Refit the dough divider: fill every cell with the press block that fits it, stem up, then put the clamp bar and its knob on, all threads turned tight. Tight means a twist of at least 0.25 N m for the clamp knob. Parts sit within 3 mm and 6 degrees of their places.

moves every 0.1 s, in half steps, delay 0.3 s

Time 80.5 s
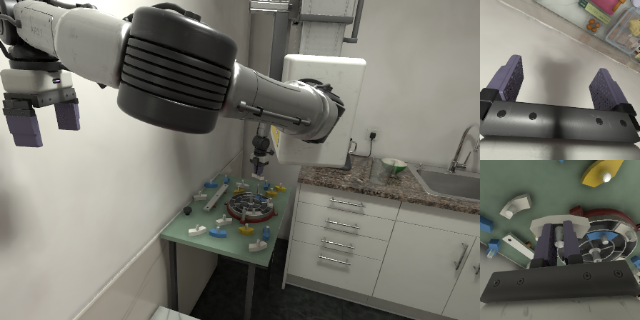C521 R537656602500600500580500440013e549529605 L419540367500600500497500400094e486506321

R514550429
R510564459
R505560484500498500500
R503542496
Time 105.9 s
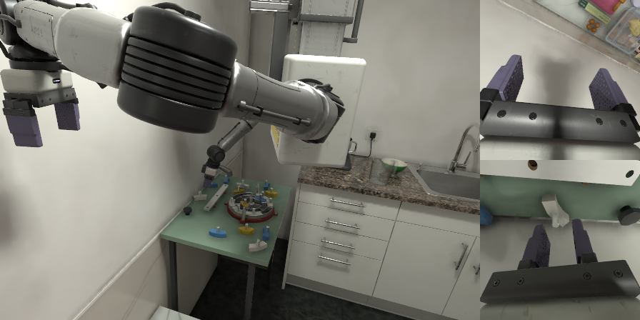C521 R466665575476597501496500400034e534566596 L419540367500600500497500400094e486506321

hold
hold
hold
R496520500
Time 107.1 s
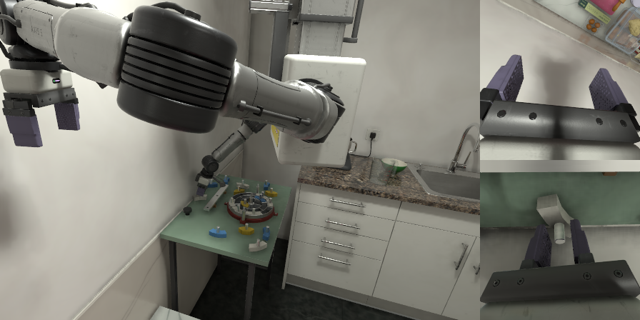C521 R458680577473596503490500400025e528578589 L419540367500600500497500400094e486506321

hold
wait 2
R501486502
R507468501500498500500
R530450500500490500500
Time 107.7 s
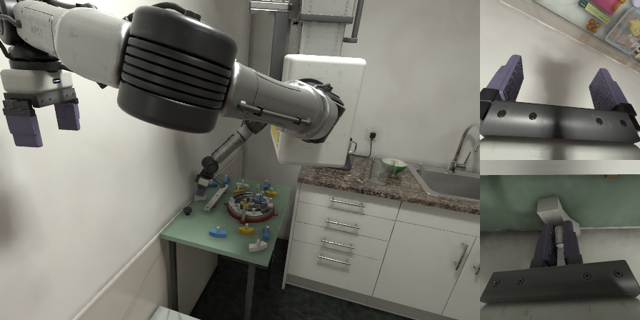C521 R458681577473596503490500400013e527579588 L419540367500600500497500400094e486506321

R559442496498480501500
R588448496498472501500
R606462495500464500500
R616474492499460498500
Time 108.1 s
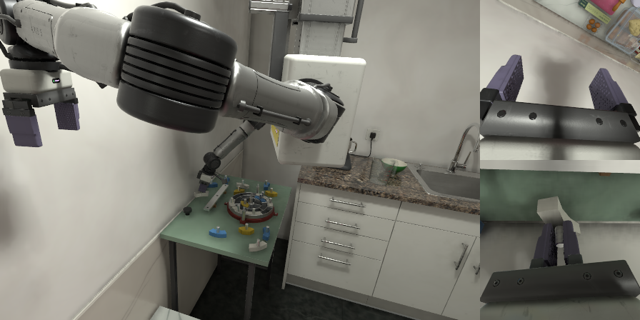C521 R462673577473596502495501400013e530574592 L419540367500600500497500400094e486506321

R616482492499460498500
R610490493500464500500
R601496493500468500500
R583504494497472499500
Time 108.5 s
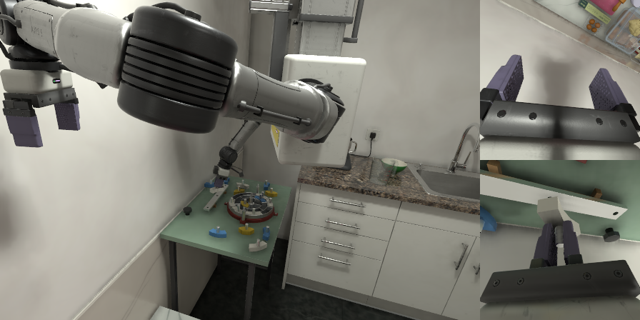C521 R484666576473596495521500402013e540558600 L419540367500600500497500400094e486506321

R563510498499478498500
R539514497500488500500
R520514499500494500500
R506508499
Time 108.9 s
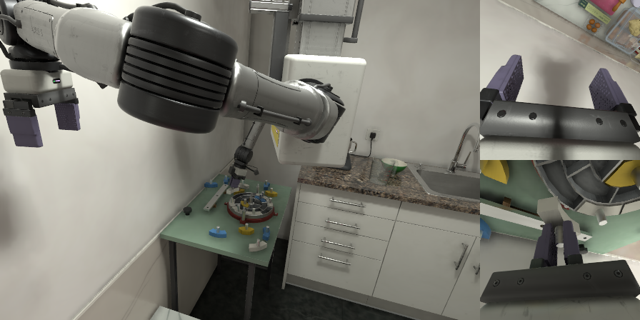C521 R504665575475596488542500409013e546549603 L420540367500600500497500400094e486506321

hold
R500500500
hold
R500502500
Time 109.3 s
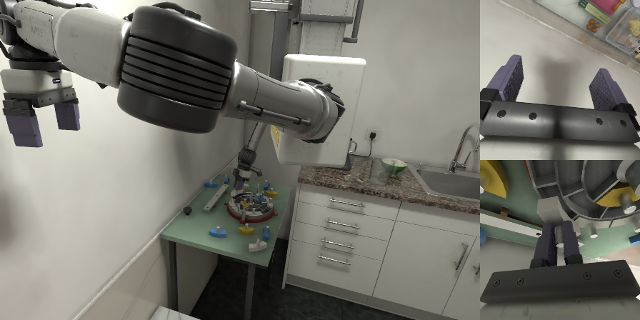C521 R507667574476596487546500411013e547550603 L419540367500600500497500400094e486506321

R501514502
R503526501500498500500
R502534499
R500534500
R500528500
R500518500
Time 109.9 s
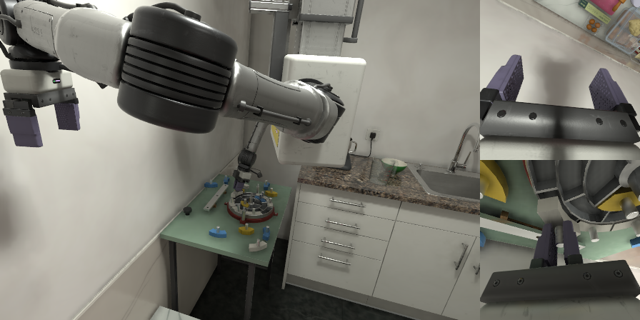C521 R508670574476596487546500411013e547552602 L419540367500600500497500400094e486506321

R501508502
R500502500
hold
hold
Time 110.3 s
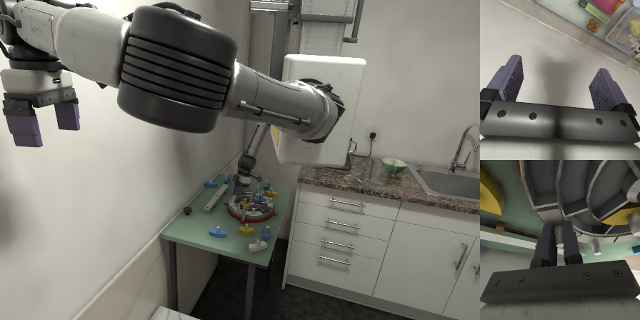C521 R508676574476596487547500412013e547558600 L419540367500600500497500400094e486506321

R500500500500500500510
hold
hold
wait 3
R500492500
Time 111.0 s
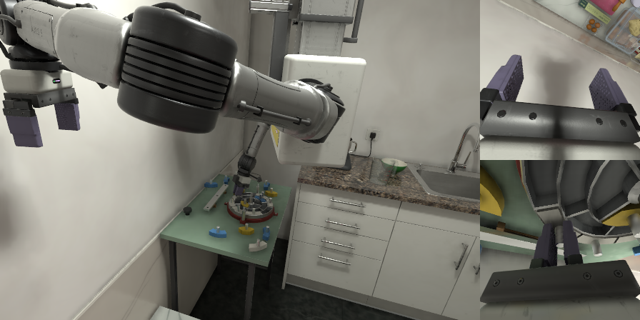C521 R508676575476596487547500412016e547558600 L419540367500600500497500400094e486506321

R500478500
R510456510
R524436528503500496500
R545434551505500493512
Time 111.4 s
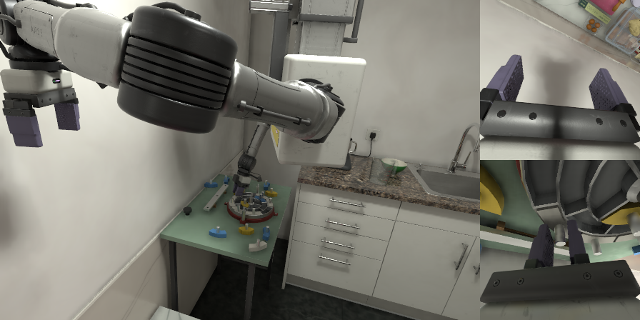C521 R508675574476596487547500412023e547557600 L419540367500600500497500400094e486506321

R565452574506500490500
R580474586505500488500
R586490592506500486500
R587504594508500485500
